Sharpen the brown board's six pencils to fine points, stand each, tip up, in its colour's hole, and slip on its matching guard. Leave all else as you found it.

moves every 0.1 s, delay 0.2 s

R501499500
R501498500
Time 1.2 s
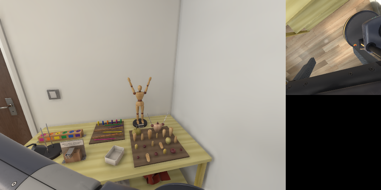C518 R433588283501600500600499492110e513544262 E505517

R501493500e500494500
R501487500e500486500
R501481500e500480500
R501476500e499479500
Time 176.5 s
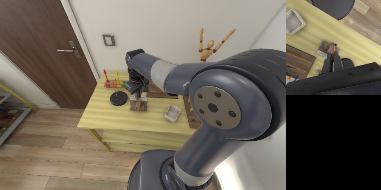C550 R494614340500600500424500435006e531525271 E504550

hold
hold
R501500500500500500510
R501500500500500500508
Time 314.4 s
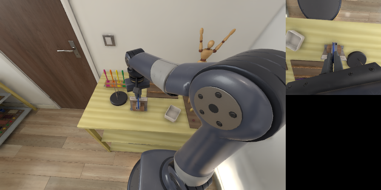C550 R494613340501600500401501483006e531525271 E504550

R501501500499558500500
R501501500500559500500
R501501499500560500500
R501501499500560500500
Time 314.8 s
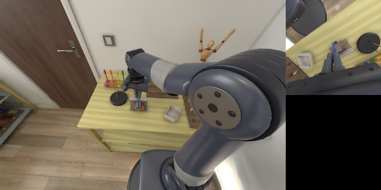C550 R494614340501600500416501554006e531525271 E504550

R501501499499560500500
R501501499499561500500
R501501499499560500500
R501501499499559500500
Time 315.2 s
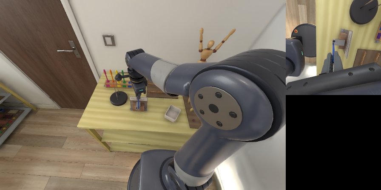C550 R494614340500600500491500600006e531525271 E504550

R501501499499559500500
R501501499499560500500
R501501499499559500500
R501501499499559500500
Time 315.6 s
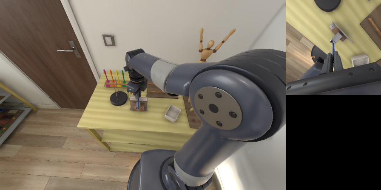C550 R494614340500600500573500569006e531525271 E504550

R501501499499559500500
R501501499499559500500
R501501499499559500500
R501501499500559500500
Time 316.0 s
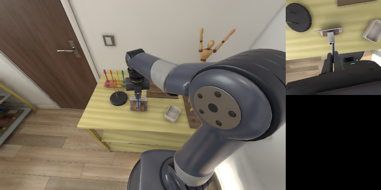C550 R494614340500600499599500486006e531525271 E504550

R501501499500560500500
R501501500500559500500
R501501500499560500500
R501501500499561500500
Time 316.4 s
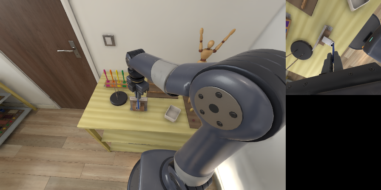C550 R494614340500600500552500415006e531525271 E504550

R501501499500560500500
R501501499500560499500
R501501499499559500500
R501501499499552500500
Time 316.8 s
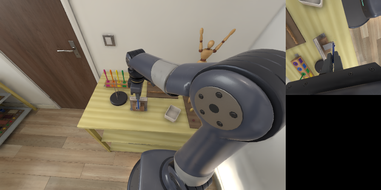C550 R494614340500600500464500407006e531525271 E504550

R501501499500531500500
hold
hold
hold
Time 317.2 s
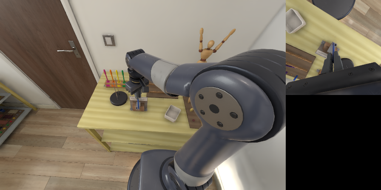C550 R494614340500600500424500435006e531525271 E504550

R501501499499500500510
R501501499499500500508
R501501500500499500500
hold
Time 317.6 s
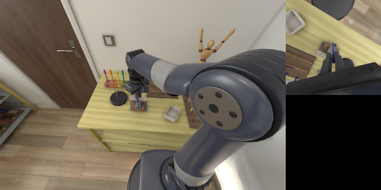C550 R494614340500600500424500435014e531525271 E504550

R501499499500488500500
R500498499500465500500
R500497500500448500500
R501498500500441500500
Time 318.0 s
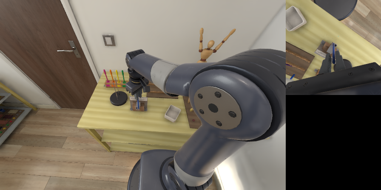C550 R494614340500600500442500418014e531525271 E504550

R501499500500440501500
R501500500500441501500
R501500500501440500500
R501499499501440500500
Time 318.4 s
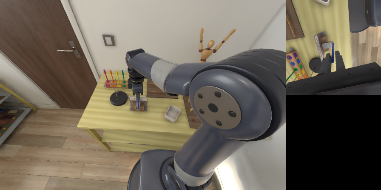C550 R494614340500600499527499404014e531525271 E504550

R501499499500441500500
R501500500500440500500
R501500500500440500500
R501499499500440500500
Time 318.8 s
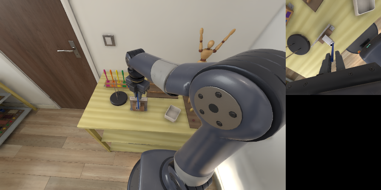C550 R494614340500600499592499461014e531525271 E504550

R500499499500441501500
R500499500500440501500
R501500500500441500500
R501500500501440500500
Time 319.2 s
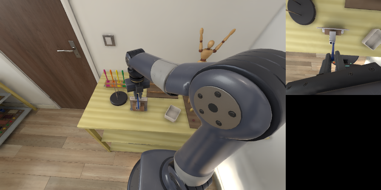C550 R494613340500600499588501548014e531525271 E504550

R501499500501441500500
R501499499500441500500
R501499499500440500500
R501500500500440500500
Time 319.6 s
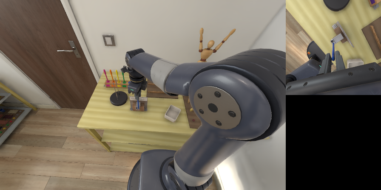C550 R494613340501600499517501599014e531525271 E504550

R501500500500441500500
R501499500500440500500
R501499499501439501500
R501499499501441501500
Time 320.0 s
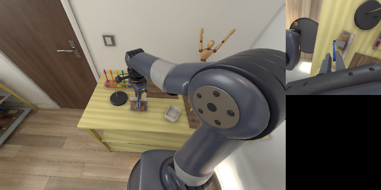C550 R494613340501600499433502574014e531525271 E504550

R501500500500441500500
R500500500500440500500
R500500500500452500486
R501499499500475500500
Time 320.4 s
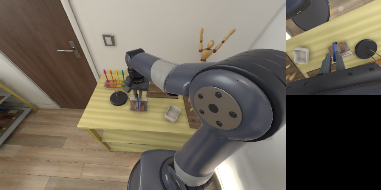C550 R494614340501600499400501494014e531525271 E504550

R501499500500493500500
hold
hold
hold
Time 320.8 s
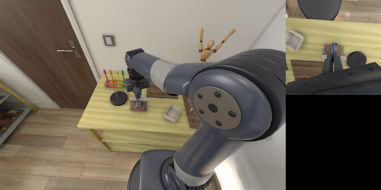C550 R494613340501600499404501472006e531525271 E504550

R501500499500511500500
R501501499500535500500
R501502499500553500500
R501501500500559500500
R501502500500559500500
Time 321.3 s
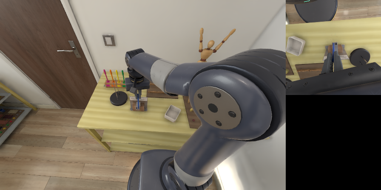C550 R494613340501600500400501507006e531525271 E504550

R501501500500560500500
R501502499500560500500
R501502499499560500500
R501502499499559500500
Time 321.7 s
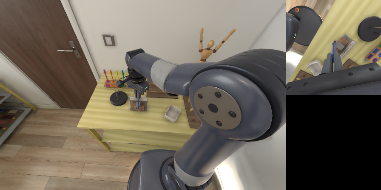C550 R494614340500600500452500588006e531525271 E504550

R501502499499559500500
R501502499499559500500
R501502499499560500500
R501502499499560500500
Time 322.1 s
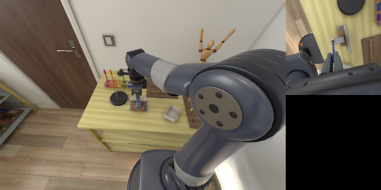C550 R494614340500600500528500596006e531525271 E504550

R501502499498559500500
R501502499498560500500
R500502499499560500500
R500502499500559500500
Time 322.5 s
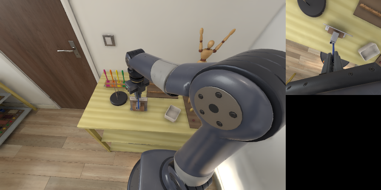C550 R494614340500600499596500526006e531525271 E504550

R501502499500560500500
R501502499499560501500
R501502500499561501500
R501502500499560500500
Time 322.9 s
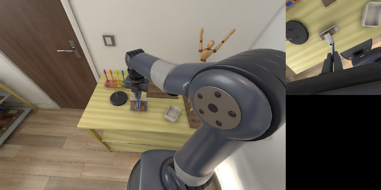C550 R494614340500600500587500451006e531525271 E504550

R501502499500560500500
R501502499500560499500
R501502499499559499500
R501502499499559500500
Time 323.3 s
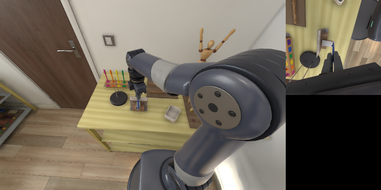C550 R494614340500600500515500401006e531525271 E504550

R501502499500560500500
R501502499499548500500
R501502499499525500500
hold
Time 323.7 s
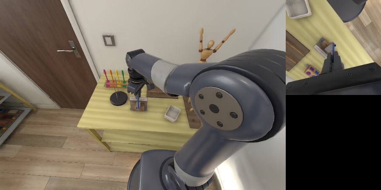C550 R494614340500600500429500429006e531525271 E504550

hold
R501500500500500500500
hold
hold
hold
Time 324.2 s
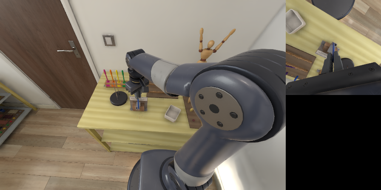C550 R494614340500600500424500435006e531525271 E504550

R501500499500500500510
R501500499500500500508
R500499500500499500511
R500501500498496497500
R501505499494491494500
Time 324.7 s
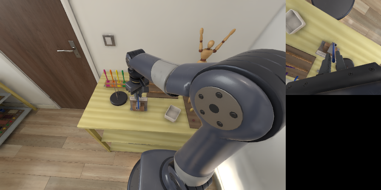C550 R494614340500600500424500434015e531525271 E504550

R501509499489483488500
R501512499485475481500
R501513500485470475500
R502513500487468472500
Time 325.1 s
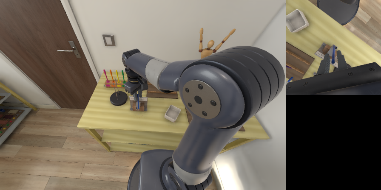C550 R494616340515598489439501421022e523529281 E504550

R503512499490468471500
R504512500494468471500
R504511500497470471500
R504510500500471472500
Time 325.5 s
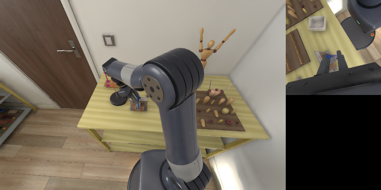C550 R495622340559580490482500402022e507536290 E504550

R503509501504473474500
R503509502507473475500
R502508502509474477500
R502507502510475478494
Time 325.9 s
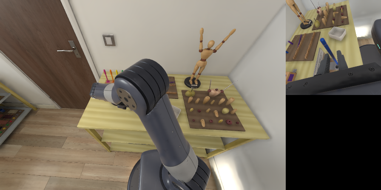C550 R496627341585544528531500405022e495542288 E504550

R502507503512475480500
R501506503513476482500
R501504502511482487500
R500503501507488492500
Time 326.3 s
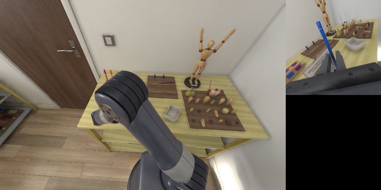C550 R496630342579515559560500420016e484549286 E504550

R501502500504493496500
hold
hold
R501499500500501500484
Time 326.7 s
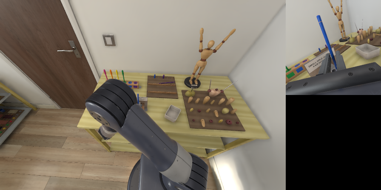C550 R496631343569500572572500431016e481552286 E504550

hold
R501500501
R501500500
hold
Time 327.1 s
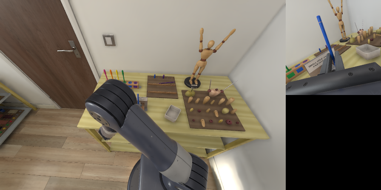C550 R496631343570500572572500430007e481552287 E504550

hold
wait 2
R501496500
R501490500
R501482500
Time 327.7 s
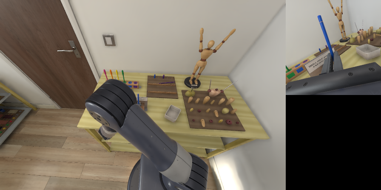C550 R496630343570500572572500430006e481552286 E504550

R501475500
R500469502500499503500
R499467506498498508500
R497470515496496518500
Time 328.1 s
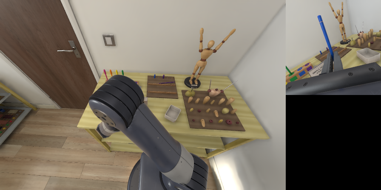C550 R496620343569501572572501431006e488544283 E504550

R495479524493494528500
R493488529491493535500
R491494530490493539500
R489498530489493541500
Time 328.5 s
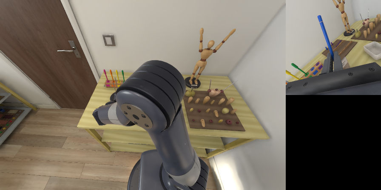C550 R494611354554538575572526435006e509531276 E504550

R487500530488494542500
R487502528488495540500
R488502527488496539500
R490501523489497534500
